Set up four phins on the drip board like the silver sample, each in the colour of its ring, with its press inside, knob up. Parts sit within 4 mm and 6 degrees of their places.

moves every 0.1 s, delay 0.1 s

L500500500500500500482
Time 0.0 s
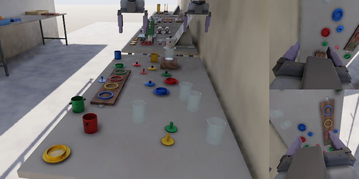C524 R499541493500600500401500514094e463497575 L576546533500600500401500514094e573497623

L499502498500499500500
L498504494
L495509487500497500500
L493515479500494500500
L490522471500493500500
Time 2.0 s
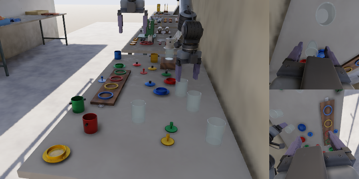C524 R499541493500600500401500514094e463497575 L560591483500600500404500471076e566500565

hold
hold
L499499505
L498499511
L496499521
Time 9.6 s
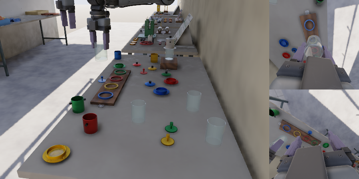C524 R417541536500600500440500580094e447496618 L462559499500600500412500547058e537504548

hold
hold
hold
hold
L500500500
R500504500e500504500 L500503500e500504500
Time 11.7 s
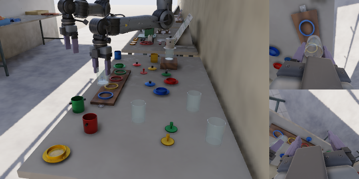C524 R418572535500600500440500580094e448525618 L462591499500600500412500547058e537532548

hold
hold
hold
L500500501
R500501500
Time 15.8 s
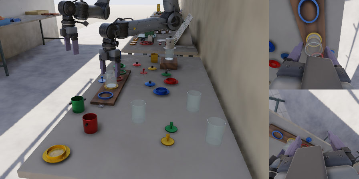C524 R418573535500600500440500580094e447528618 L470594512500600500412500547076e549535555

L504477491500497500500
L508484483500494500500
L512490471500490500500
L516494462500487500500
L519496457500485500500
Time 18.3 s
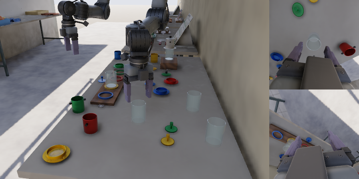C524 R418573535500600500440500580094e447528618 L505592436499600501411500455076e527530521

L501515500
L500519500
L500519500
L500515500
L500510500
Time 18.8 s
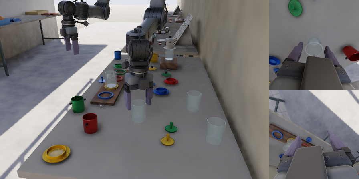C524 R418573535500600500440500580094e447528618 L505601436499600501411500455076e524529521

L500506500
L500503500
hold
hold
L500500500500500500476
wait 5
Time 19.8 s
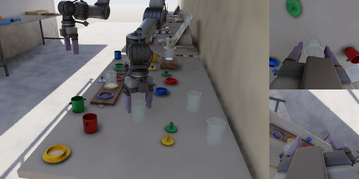C524 R418573535500600500440500580094e447528618 L505603436499600500411500455076e523529520

hold
hold
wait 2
L500499500500500500493
L500495500500500500504
L499489501
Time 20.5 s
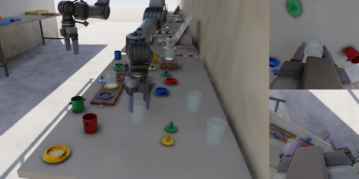C524 R418573535500600500440500580094e447528618 L505603436499600501411500455057e524529521

L496484505499501500500
L491482512500503500500
L482484523500506500500
L475487532500508500500
L472491538501509500500
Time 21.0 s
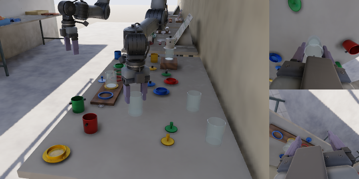C524 R418573535500600500440500580094e447528618 L500594443500600500408499461058e528532529

L470492539501510500500
L469493539500510500500
L469494540500510500500
L469498541500510500500
L469501540500510500500
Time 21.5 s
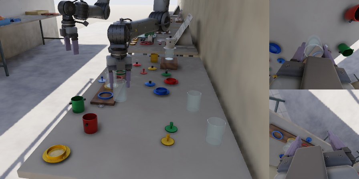C524 R418573535500600500440500580094e447528618 L484591463500600500403500477058e532534537

L472503536501509500500
L476505532501508500500
L481506525500506500500
L485505520500505501500
L490504513500503501500
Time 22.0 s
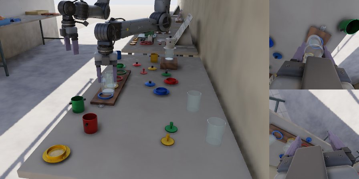C524 R418573535500600500440500580094e447528618 L469593482500600500400500494058e532535544

L493503507500502500500
L497501503
hold
hold
hold
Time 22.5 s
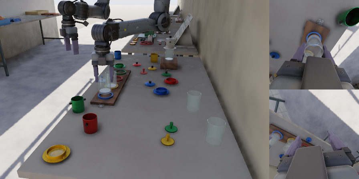C524 R418573535500600500440500580094e447528618 L466594485500600500400500496057e532535544

L500503500
L501507500
L501510500
L500510500
L499508500
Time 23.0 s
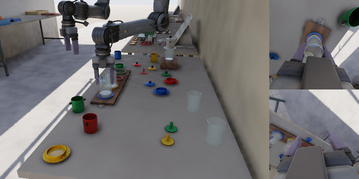C524 R418573535500600500440500580094e447528618 L467598485500600500400500496057e531535546

L499505499
L500502499
hold
hold
L501501500500500500519
hold
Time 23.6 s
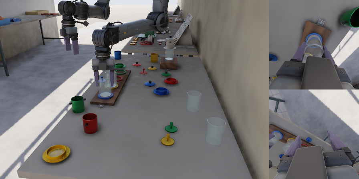C524 R418573535500600500440500580094e447528618 L467600485500600500400500497058e530535546

hold
hold
hold
hold
L500497500
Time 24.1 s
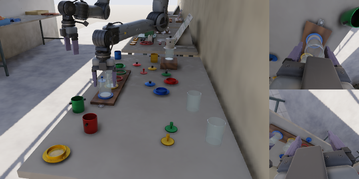C524 R418573535500600500440500580094e447528618 L467600485500600500400500497077e530535546

L500492500
L500484500
L500475500
L504473498500499500500
L512479496500497500500
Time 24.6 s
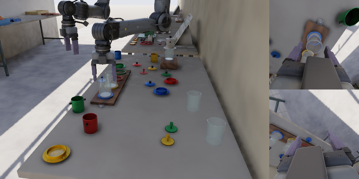C524 R418573535500600500440500580094e447528618 L467590485500600500400500496077e534535543

R500500500 L524487493500493500500
L536493490500490500500
L544496487501488500500
L548497486501486500500
L549498485500485499500
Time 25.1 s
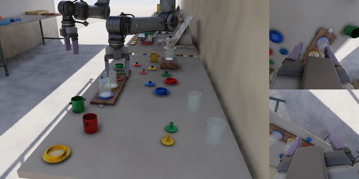C524 R418573535500600500440500580094e447528618 L487585479499600501403499476077e544536546

L550499485500485499500
L551500485500486500500
L550502486500486500500
L550503485500486499500
L550503484500486499500
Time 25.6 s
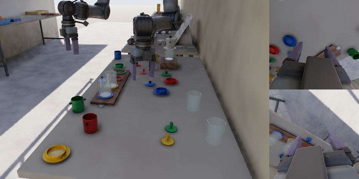C524 R418573535500600500440500580094e447528618 L515586472499600501413500451077e548535552

L550503485500485499500
L550504486500485499500
L550506485499486500500
L550506484499486500500
L547507486500487499500
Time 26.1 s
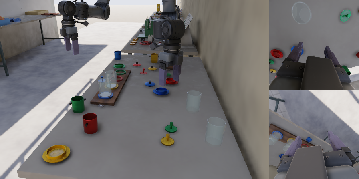C524 R418573535500600500440500580094e447528618 L543588464499600500430499429077e545536550

L543506487500488499500
L536506489500489499500
L529505491500491499500
L521503494500494500500
L513502496500497500500
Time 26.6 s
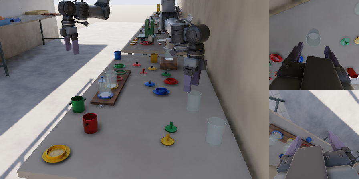C524 R418573535500600500440500580094e447528618 L561591459500600500444500417077e544535544

L507502498
L503501499500499499500
hold
hold
L499504500
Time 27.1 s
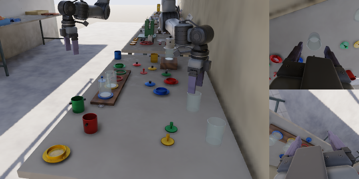C524 R418573535500600500440500580094e447528618 L564592458500600501446500416077e544535542

L499509500
L500515500
L500519500
L499519500
L499516500
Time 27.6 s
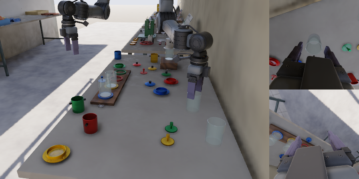C524 R418573535500600500440500580094e447528618 L563600458500600501445500416077e539535541

L500510500
L501505500
L501502500
L500501500
hold
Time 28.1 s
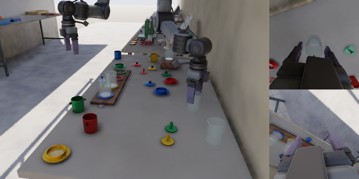C524 R418573535500600500440500580094e447528618 L563603458500600501446500416077e537535540

hold
L500500500499500500475
hold
hold
hold
hold
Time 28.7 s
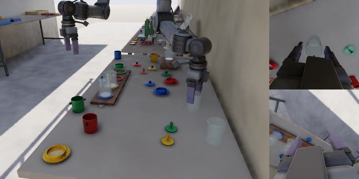C524 R418573535500600500440500580094e447528618 L563603458500600500446500416064e536535540

hold
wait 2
L500499500501500500494
L500495500
L499489500
L493483502499501500500
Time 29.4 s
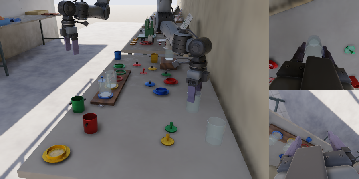C524 R418573535500600500440500580094e447528618 L563602458500600500445500416057e538535541

L485481505500502500500
L472482510500503501500
L462484514500503501500
L457485517501504500500
L456485519500505500500
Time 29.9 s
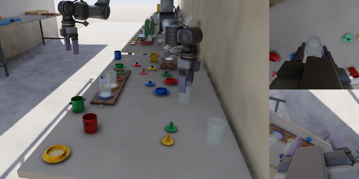C524 R418573535500600500440500580094e447528618 L549592463500600500442500419057e545536550

L456484521500505500500e520498512
L456485523501505501500e522497507
L458485524500505501500
L458485526500505500500
L459486529500505500500
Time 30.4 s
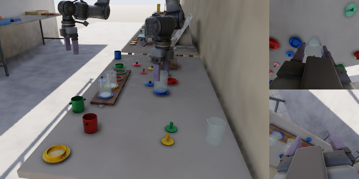C524 R418573535500600500440500580094e447528618 L525584475500600500434500425057e557534554

L461486530500505500500
L462486532501505501500
L463487533501506501500
L464488535500506500500
L466488537500505500500
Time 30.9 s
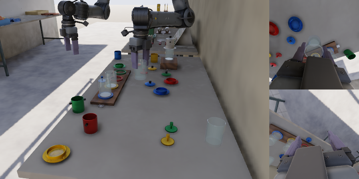C524 R418573535500600500440500580094e447528618 L503577493500600500427500432057e567531549

L469489539500505500500
L470491540500505501500
L471495541500505501500
L472500542500505500500
L475503540500505500500
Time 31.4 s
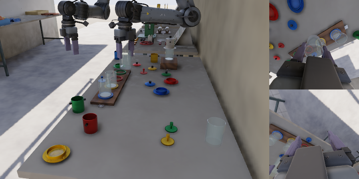C524 R418573535500600500440500580094e447528618 L487573516500600500421500439057e568530540

L479506536500505501500
L484515530500504501500
L488524523
L490530519500502500500
L492532518500502500500
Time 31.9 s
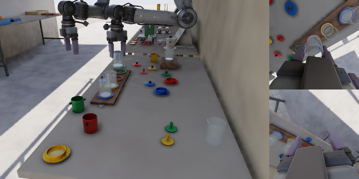C524 R418573535500600500440500580094e447528618 L477581533500600500417500445057e563532542

L494529515500502500500
L496522511
L497515507
L498509504
hold
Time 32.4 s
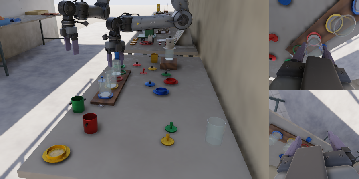C524 R418573535500600500440500580094e447528618 L474594540500600500415500447057e561533549

hold
hold
hold
L500503500
L500507500
L500510500
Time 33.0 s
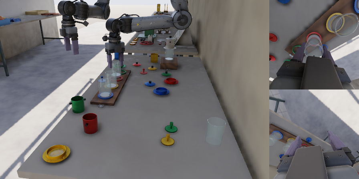C524 R418573535500600500440500580094e447528618 L474595539500600500415500447057e560533551

L500510500
L500508499
L500505500
hold
hold
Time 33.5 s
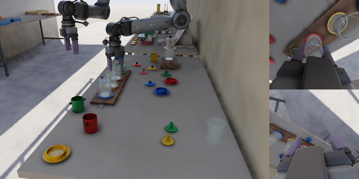C524 R418573535500600500440500580094e447528618 L474600540500600500415500447057e560533554

hold
L500501500500500500519
hold
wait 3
L500500500
hold
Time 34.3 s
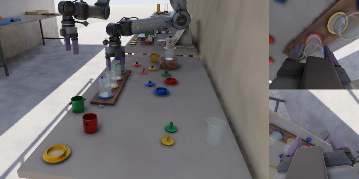C524 R418573535500600500440500580094e447528618 L474600540500600500415500447076e560533555

hold
L500497500
L500492500
L500483499
L500474499
L503474495
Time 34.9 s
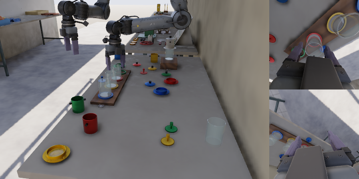C524 R418573535500600500440500580094e447528618 L474594539500600500415500447076e561533548

L508480489500499499500
L515488479499498499500
L521493467498497499500
L527497459498497498500
L530498456497496498500
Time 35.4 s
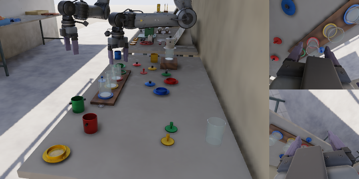C524 R418573535500600500440500580094e447528618 L481586530501600498417500444076e566531544

L530497456497496498500
L530498455497496498500
L530499454497496498500
L531500454497496497500
L531500454497496497500
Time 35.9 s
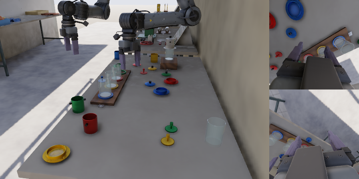C524 R418573535500600500440500580094e447528618 L498585506504600494421500438076e571529551

L530500454497496498500
L530501454497495498500
L530501454497495497500
L531501454497496497500
L531501454497496497500
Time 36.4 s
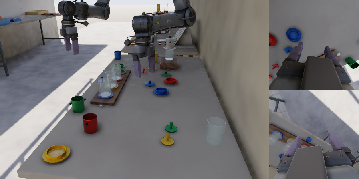C524 R418573535500600500440500580094e447528618 L515585481510599490427500432076e565531553

L530501454497496497500
L530501453497496497500
L530502454497496498500
L530502455497496498500
L530503455497496497500
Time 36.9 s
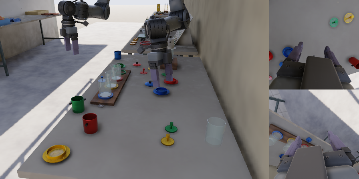C524 R418573535500600500440500580094e447528618 L534586454515598486433500426076e554534542

L531503454497496497500
L530503454497496497500
L530503454497496497500
L530503454497496497500
L530504454497496497500
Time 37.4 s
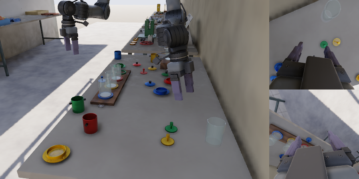C524 R418573535500600500440500580094e447528618 L550588431521596484438500421076e549532528

L529504456497496497500
L527503460498497497500
L523503466498497498500
L518502472498498499500
L512502480498498499500
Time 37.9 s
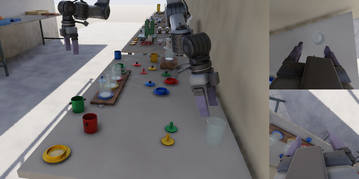C524 R418573535500600500440500580094e447528618 L565590409527595482444500417076e546523507

L508501487
L504501493
L502500498500500499500
hold
hold
